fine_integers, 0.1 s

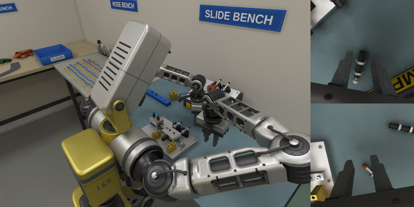R 359 -142 95, 9 2 -100, 13 -99 -1, 28. L 472 33 41, 0 -1 -100, 76 65 0, 31. Base. Camera -136 -461 659, 49 67 -55, 78 -62 -6
35939,-14190,9453,-31179,-2094,-1434,2781,47241,3311,4096,13141,28468,-53,3052,0,0,0

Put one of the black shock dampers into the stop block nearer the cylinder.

37278,-16010,9255,-31163,4739,-1035,2781,47258,3313,4067,13140,28468,-53,3052,3,-3,-3
